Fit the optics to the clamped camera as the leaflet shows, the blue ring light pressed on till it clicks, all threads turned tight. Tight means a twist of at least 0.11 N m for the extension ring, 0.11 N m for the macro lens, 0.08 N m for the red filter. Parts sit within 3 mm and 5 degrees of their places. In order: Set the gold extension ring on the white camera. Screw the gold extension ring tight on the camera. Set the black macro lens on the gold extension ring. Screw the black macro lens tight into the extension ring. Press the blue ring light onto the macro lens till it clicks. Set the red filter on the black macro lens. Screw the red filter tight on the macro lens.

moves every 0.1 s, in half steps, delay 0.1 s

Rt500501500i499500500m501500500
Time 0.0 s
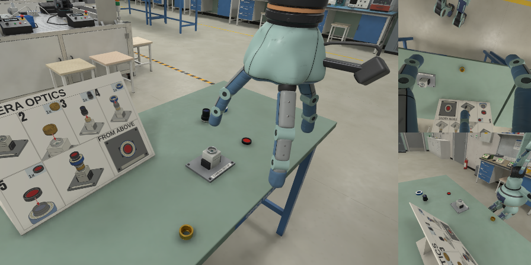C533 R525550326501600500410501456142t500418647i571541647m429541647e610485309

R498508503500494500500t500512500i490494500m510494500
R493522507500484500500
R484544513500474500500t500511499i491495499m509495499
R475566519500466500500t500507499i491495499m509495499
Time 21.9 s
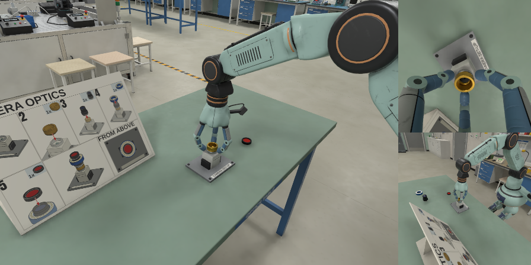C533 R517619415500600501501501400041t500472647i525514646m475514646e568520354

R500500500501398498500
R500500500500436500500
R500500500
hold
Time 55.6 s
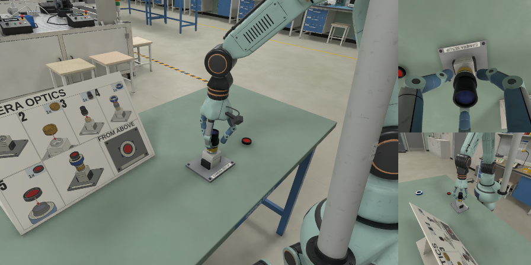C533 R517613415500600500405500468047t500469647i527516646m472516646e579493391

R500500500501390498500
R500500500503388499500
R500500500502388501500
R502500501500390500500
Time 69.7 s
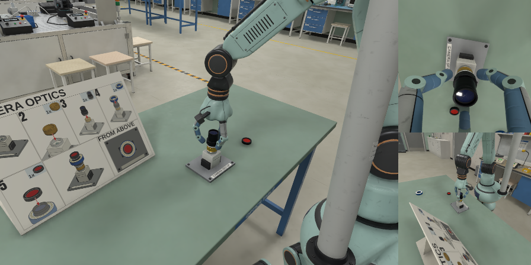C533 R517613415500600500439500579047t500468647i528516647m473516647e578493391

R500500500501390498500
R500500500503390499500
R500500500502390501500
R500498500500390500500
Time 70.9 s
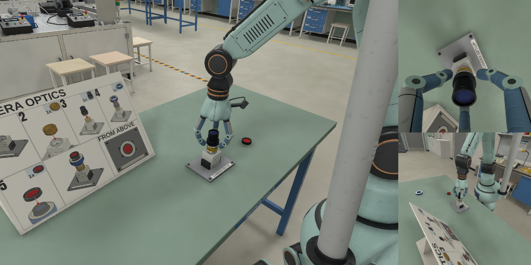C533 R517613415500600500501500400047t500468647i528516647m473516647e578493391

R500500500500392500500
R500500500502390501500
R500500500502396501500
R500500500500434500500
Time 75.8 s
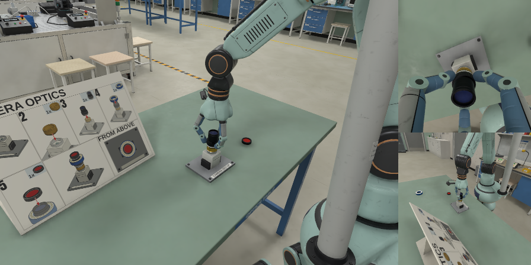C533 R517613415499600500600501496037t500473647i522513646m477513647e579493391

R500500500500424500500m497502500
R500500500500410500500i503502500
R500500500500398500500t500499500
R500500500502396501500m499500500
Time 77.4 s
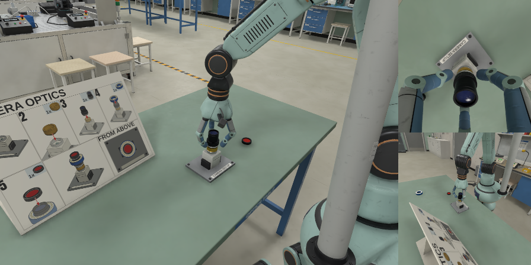C533 R517613415500600500403500522047t500469647i527516646m473516647e578493391

R500500500501398498500
R500500500500396500500
R500500500502394501500
R500500500502394501500
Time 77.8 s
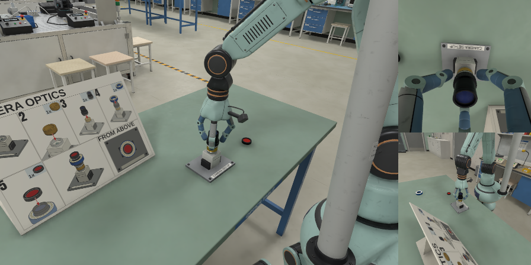C533 R517613415500600500415500448047t500469647i527516646m473516647e578493391

R500500500500396500500
R500500500500396500500
R500500500500396500500
R500500500502396501500
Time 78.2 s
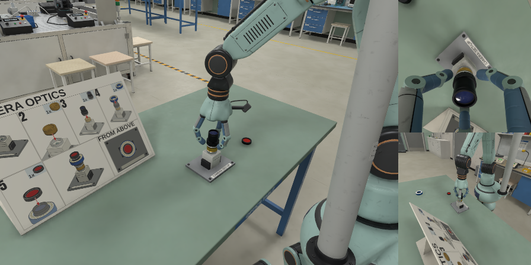C533 R517613415500600500478500403047t500469647i527516646m473516647e578493391

R500500500502404501500
R500500500501438498500
R500500500500478500500
hold
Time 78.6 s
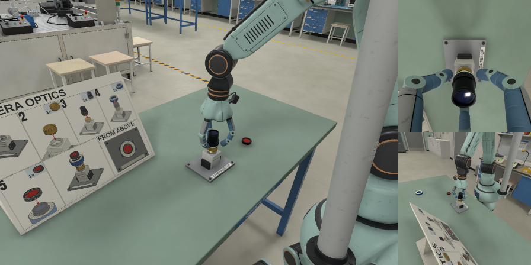C533 R517614415500600500533500406047t500469647i527516646m473516647e578493391

hold
R500500500500504500500t500505500i496498500m504498500
R498500499500508500500
R500500500500516500500t500505500i496498500m504498500
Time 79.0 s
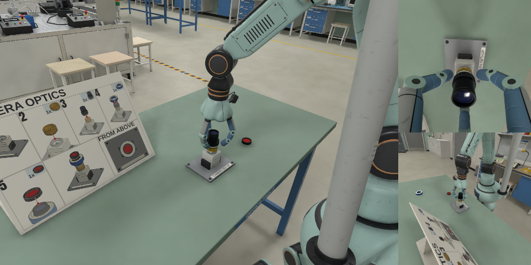C533 R517613415500600500532500405043t500471647i526515646m474515647e578493391

R500500500500530500500t500505500i496498500m504497500
R500500500500554500500t500500499i496498500m504497500
R500500500500574500500t500501500i500499500m501499500
R500500500498590499500t500506498i495497498m506497498
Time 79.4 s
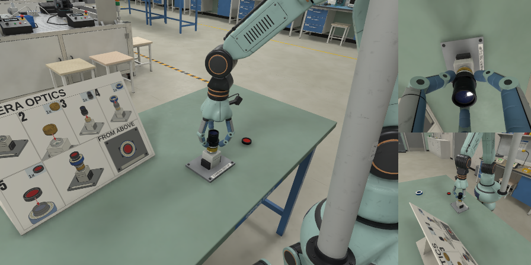C533 R517613415499600500501500400037t500473647i523513647m477514647e578493391

R500500500498600499500t500511497i490494496m511493495
R500500500500604500500t500513495i486493494m514491493
R501500498500606500500
R500500500498606499500
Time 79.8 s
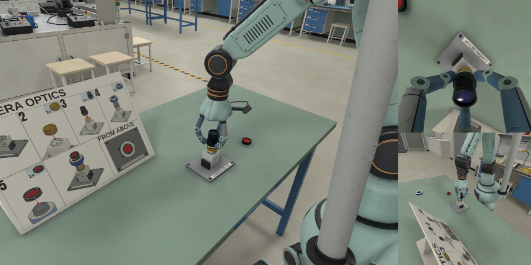C533 R517613415500600501433500426035t500475647i522513646m478514647e578493391

R500500500498606499500
R500500500500604500500i487492494m513491494
R500500500500608500500
R500498500499606502500
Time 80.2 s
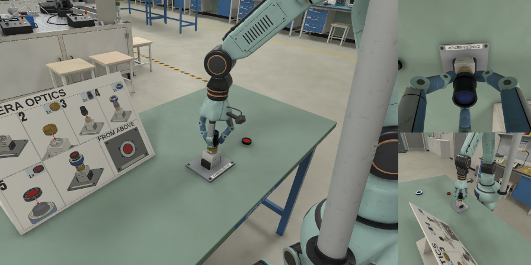C533 R517614415501600500400501497034t500475646i522513646m478514646e578493392

R500500500499604502500
R500500500500604500500
R500498500498606499500
R500500500498606499500
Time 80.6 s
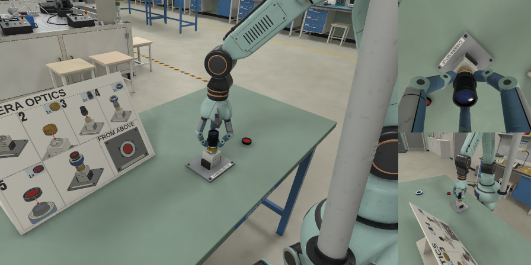C533 R517614415500600500427500568034t500475646i522513646m478514646e578493392

R500500500500606500500
R500498500500606500500
R502498501500602500500
R502500501500588500500
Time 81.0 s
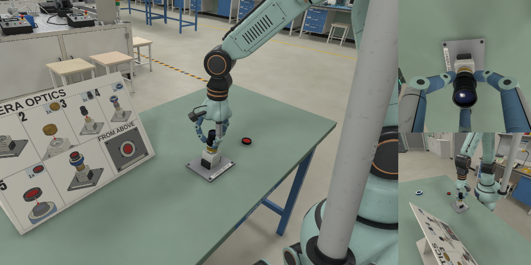C533 R517614415500600500498500600034t500475646i522513646m479513646e578493392

R500500500500574500500
R500498500500568500500
R500500500500566500500t500511496i486494494m512490494
R500500500500566500500
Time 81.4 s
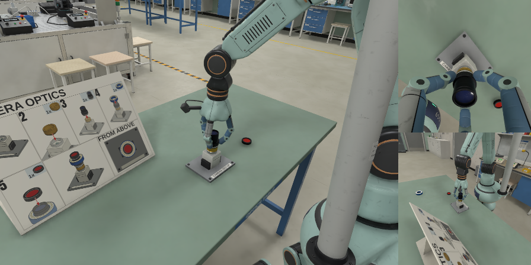C533 R517614415500600500552500585034t500475647i522512646m479514646e578494392

R502498501500566500500
R500498500500568500500
R500500500500564500500i484496494m509488495
R500500500500550500500
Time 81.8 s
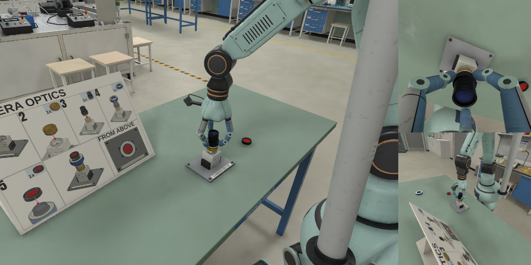C533 R517614415500600500586500551034t500475647i523510646m481516646e578493392

R500500500500498500500i484500494m507483494
hold
Ri483502495m506481494
hold
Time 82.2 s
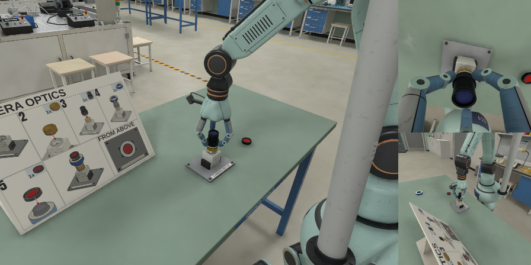C533 R516614415500600500588500547034t500475647i522510646m480516646e578494392

hold
R501498498t500510496i488497495m509486494
R501496498500500500500t500505498i494500498m504494498
R501484498500490500500t500499500i501500500m499500500
R499468497500480500500t500498500i502501500m498501500
R501444498502472501500t500496500i504502500m496502500
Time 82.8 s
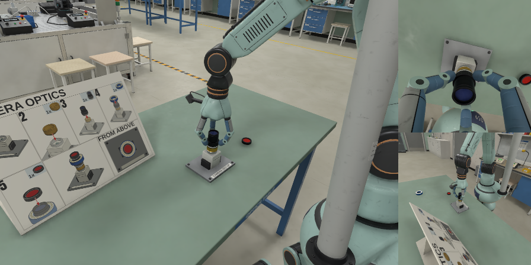C533 R516610415500600500584500554037t500473647i523512646m478516647e580493391

R503434502500466500500t500488500i511506500m489506500
R504442519500462500500t500482500i516510501m483507500
R506460541500462500500
R510480566501462498500i508506500
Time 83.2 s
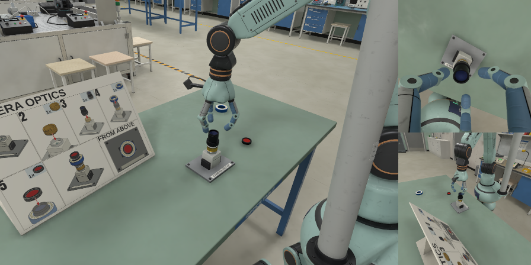C533 R517598419499600500566500575068t500457647i536519647m464522647e586490389

R513494590501462498500m496501500
R517504602500462500500
R518510607500462500500
R518522607503462499500i500501500
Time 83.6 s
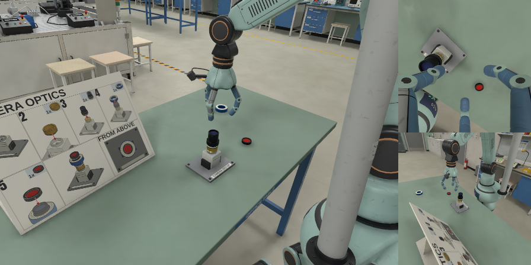C533 R521598440500600499542501591075t500455647i539522647m461523647e583493396

R517532602503462499500
R517538602503460499500
R515540601503462499500
R516540604503462499500
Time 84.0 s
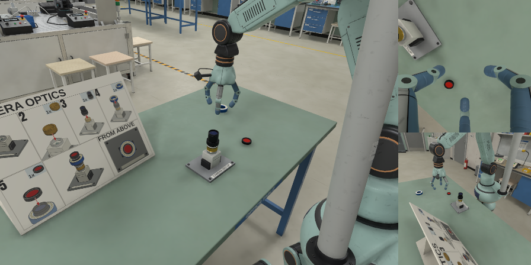C533 R525606463500600499514501599075t500455647i539523647m461523647e577500408

R517540602502462501500
R517540602502460501500
R515540601503460499500
R515540601503462499500
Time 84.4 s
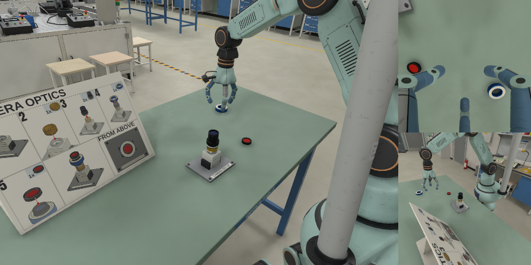C533 R529614485500600499485501599075t500455647i539523647m461523647e573512422

R515540601503462499500
R515540601503460499500
R514536592502462501500
R512530577502462501500
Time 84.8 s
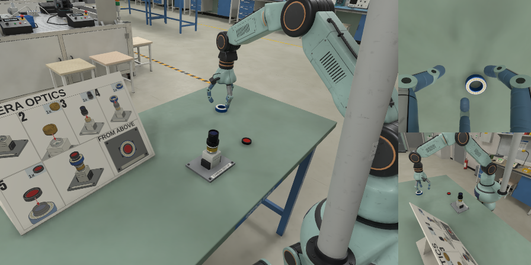C533 R533623506500600499457501590075t500455647i539523647m461523647e572527435

R511524561502462501500
R506516541503472499500
R502512526503482499500
R502506511502490501500
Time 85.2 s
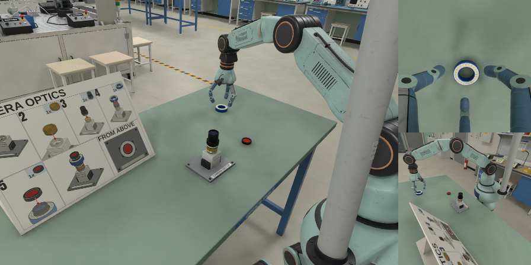C533 R535627516500600499439501579075t500455647i539523647m461523647e571537442

R501502503
hold
hold
R498510499
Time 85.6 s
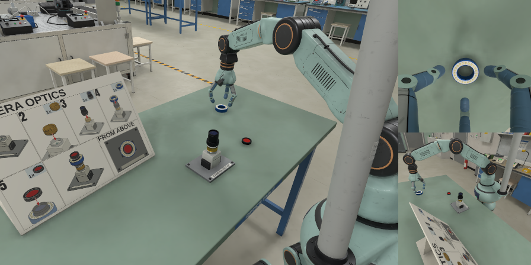C533 R535627516500600500437500578075t500455647i539523647m461523647e572538442

R497522498
R497532498
R497534498
R498530499
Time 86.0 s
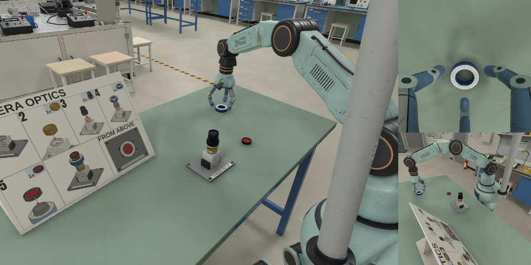C533 R534633516500600500437500578075t500455647i539523647m461523647e571540443

R500520500
hold
R500502500
hold
